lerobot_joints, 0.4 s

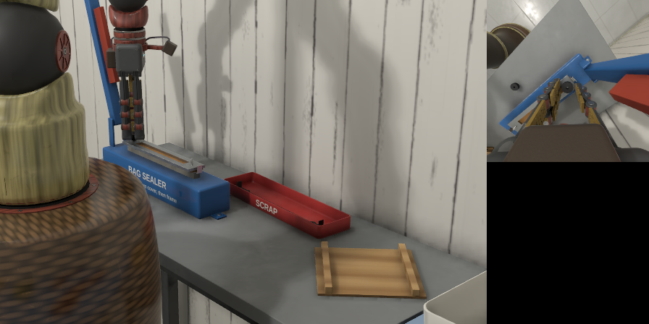R joints -50 19 34 90 0 37 -99, 393 434 112, 0 0 -100, 51 86 0, 34. Torso joints 250. Camera -273 -989 576, 52 79 -33, 84 -55 0
{"j1.pos": -50.2, "j2.pos": 18.8, "j3.pos": 34.1, "j4.pos": 89.5, "j5.pos": -0.2, "j6.pos": 37.4, "j7.pos": -99.0, "grip.pos": 26, "t1.pos": 250.5}

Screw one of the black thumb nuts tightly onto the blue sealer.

{"j1.pos": -50.2, "j2.pos": 18.8, "j3.pos": 34.1, "j4.pos": 89.5, "j5.pos": -0.3, "j6.pos": 37.6, "j7.pos": -127.4, "grip.pos": 16, "t1.pos": 250.5}
